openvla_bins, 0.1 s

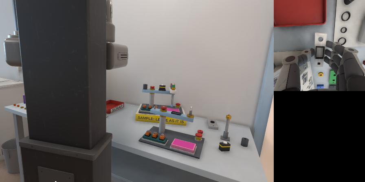R -354 48 1188, -4 98 20, -54 15 -83, 29, tips 0 -26 174, 30 26 178, 0 26 177, -30 26 178. Base. Camera 385, 4 -98 -21

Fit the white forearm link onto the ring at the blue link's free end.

144 123 117 127 143 131 23 128 128 128 128 128 128 128 128 128 128 128 128 128 128 128
